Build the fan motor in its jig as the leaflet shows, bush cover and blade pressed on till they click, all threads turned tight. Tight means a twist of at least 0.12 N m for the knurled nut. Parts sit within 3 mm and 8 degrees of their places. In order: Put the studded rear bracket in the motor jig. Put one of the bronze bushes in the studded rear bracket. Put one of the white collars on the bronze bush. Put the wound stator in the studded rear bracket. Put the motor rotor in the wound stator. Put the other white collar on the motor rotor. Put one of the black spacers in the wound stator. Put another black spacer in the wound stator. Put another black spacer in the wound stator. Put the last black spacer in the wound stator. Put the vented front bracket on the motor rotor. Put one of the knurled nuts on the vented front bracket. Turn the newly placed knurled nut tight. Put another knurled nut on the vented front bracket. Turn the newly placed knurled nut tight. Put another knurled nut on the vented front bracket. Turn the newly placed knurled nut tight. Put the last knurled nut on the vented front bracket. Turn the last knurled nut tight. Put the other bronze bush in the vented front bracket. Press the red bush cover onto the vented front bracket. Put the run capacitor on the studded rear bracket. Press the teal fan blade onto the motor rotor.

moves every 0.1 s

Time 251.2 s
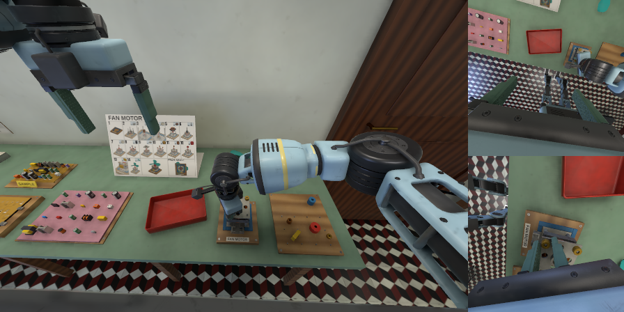C542 R492628318500600500459500591023e566553305 L447539310499600500600501497110e383520285 E502542

R501495500
R501488500500499500500
R504473500500497500500
R511460499500494500503
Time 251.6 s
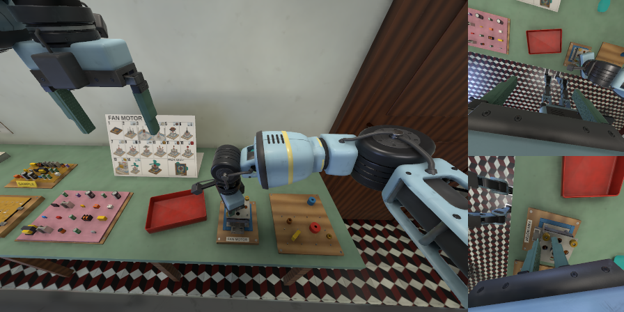C542 R494619318500600500456500590023e568550305 L447539310499600500600501497110e384520285 E502542

R526460497500488500500
R539468495500481500500
R549480495500476500500
R553492494499474500500e550492484
